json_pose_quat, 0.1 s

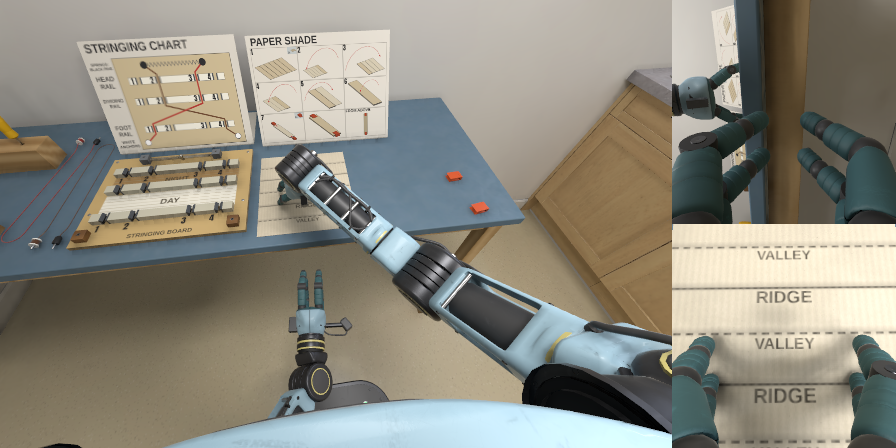R 619 9 881, 52 0 -86, -1 -100 0, 112, tips 19 -66 131, 19 66 131, -19 69 130, -19 -69 130. L 400 14 803, 100 -9 0, 0 0 -100, 25, tips 19 21 131, 19 -20 131, -19 -20 131, -19 20 131. Base. Camera 123 -10 1407, 58 -8 -81, -13 -99 0
{"right": {"position": [0.619, 0.009, 0.881], "rotation": [0.001, 0.963, -0.003, 0.268], "gripper": 0.112, "thumb": [0.019, -0.066, 0.131], "index": [0.019, 0.066, 0.131], "middle": [-0.019, 0.069, 0.130], "ring": [-0.019, -0.069, 0.130]}, "left": {"position": [0.400, 0.014, 0.803], "rotation": [0.476, -0.477, 0.521, -0.523], "gripper": 0.025, "thumb": [0.019, 0.021, 0.131], "index": [0.019, -0.020, 0.131], "middle": [-0.019, -0.020, 0.131], "ring": [-0.019, 0.020, 0.131]}, "base": [0.000, 0.000, 0.000]}

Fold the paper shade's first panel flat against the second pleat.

{"right": {"position": [0.578, 0.008, 0.873], "rotation": [0.004, 0.983, -0.003, 0.186], "middle": [-0.019, 0.066, 0.131], "ring": [-0.019, -0.066, 0.131]}, "left": {"position": [0.401, 0.013, 0.801], "rotation": [0.475, -0.476, 0.522, -0.524], "gripper": 0.026, "thumb": [0.019, 0.021, 0.132], "index": [0.019, -0.021, 0.131], "middle": [-0.019, -0.021, 0.131], "ring": [-0.019, 0.021, 0.131]}}
